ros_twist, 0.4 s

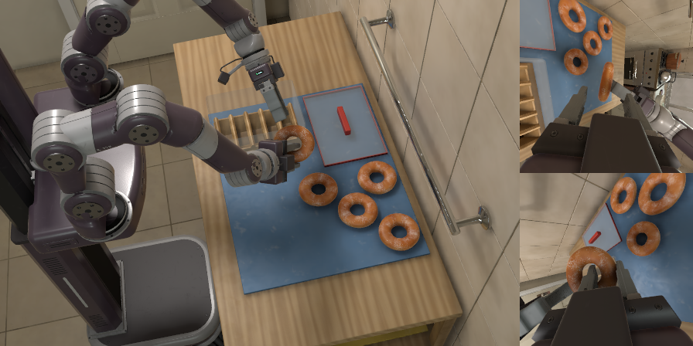R 501 -79 183, 56 52 -65, -17 -69 -70, 36. L 490 -2 249, 24 -73 -64, -17 -69 71, 68. Base. Camera 365 -935 1392, 3 56 -83, 98 -17 -8

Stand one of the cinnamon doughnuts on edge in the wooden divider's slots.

right_twist: {linear: {x: 0.001, y: 0.000, z: 0.000}, angular: {x: 0.00, y: 0.00, z: 0.00}}
right_gripper: {position: 0.034}
left_twist: {linear: {x: 0.022, y: -0.057, z: -0.061}, angular: {x: -0.04, y: -0.01, z: 0.00}}
left_gripper: {position: 0.033}
cmd_vel: {linear: {x: 0.000, y: 0.000}, angular: {z: 0.000}}
